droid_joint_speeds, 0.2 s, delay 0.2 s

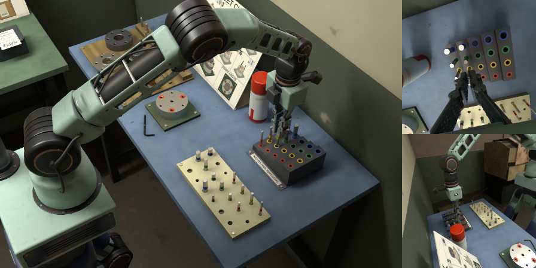R joints 17 51 24 81 -22 52 12, 617 -23 94, 1 1 -100, 0 -100 -1, 6. Torso joints 399. Base. Camera -52 -704 1080, 35 58 -74, 85 -52 -1

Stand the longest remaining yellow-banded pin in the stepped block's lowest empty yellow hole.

[-0.01, 0.05, -0.02, 0.00, -0.01, -0.05, 0.01, 1.00, 0.000, 0.000, 0.000, 0.00]
